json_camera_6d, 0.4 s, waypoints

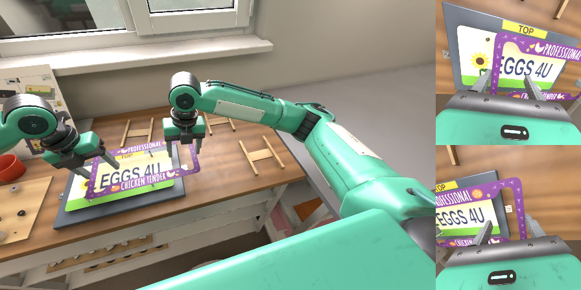R -107 20 557, -14 69 71, 95 -11 30, 74. L -337 71 509, 15 62 77, 94 -32 7, 74. Base. Head -16 48. Camera 520, 0 -67 -75
{"right": {"position": [-0.107, 0.020, 0.557], "rotation": [-0.281, -0.718, 0.637, 0.949, -0.108, 0.297], "gripper": 0.074}, "left": {"position": [-0.337, 0.071, 0.509], "rotation": [-0.293, -0.717, 0.632, 0.943, -0.324, 0.070], "gripper": 0.074}, "base": [0.000, 0.000, 0.000], "head": [-0.281, 0.839]}

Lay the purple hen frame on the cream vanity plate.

{"right": {"position": [-0.186, 0.035, 0.546], "rotation": [-0.278, -0.718, 0.638, 0.947, -0.093, 0.308], "gripper": 0.073}, "left": {"position": [-0.408, 0.086, 0.499], "rotation": [-0.288, -0.720, 0.631, 0.942, -0.333, 0.051], "gripper": 0.072}, "base": [0.000, 0.000, 0.000], "head": [-0.282, 0.838]}
